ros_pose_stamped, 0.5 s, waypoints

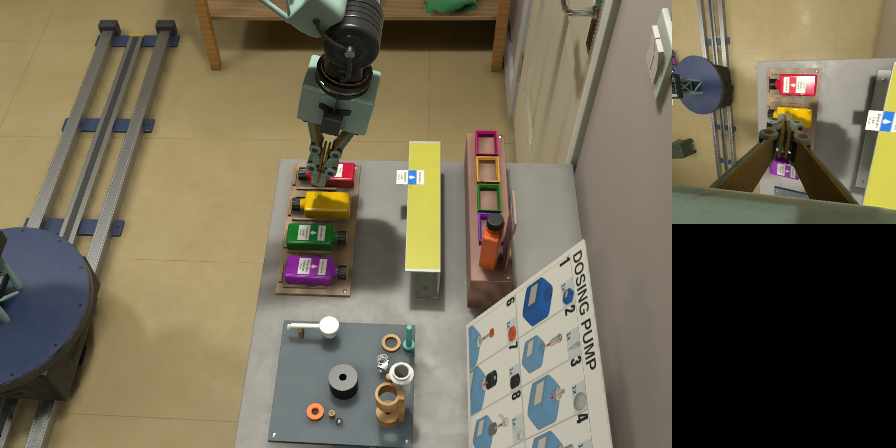R 906 -51 104, -23 0 -97, 97 -11 -23, 0. Camera 1080 -990 1204, -10 60 -80, 99 8 -6
pose: {position: {x: 0.9056, y: -0.0513, z: 0.1037}, orientation: {x: -0.741, y: -0.662, z: 0.083, w: 0.078}}
gripper: {position: 0.0000}

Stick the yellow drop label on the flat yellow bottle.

pose: {position: {x: 0.8995, y: -0.0556, z: 0.0977}, orientation: {x: -0.701, y: -0.700, z: 0.099, w: 0.100}}
gripper: {position: 0.0002}
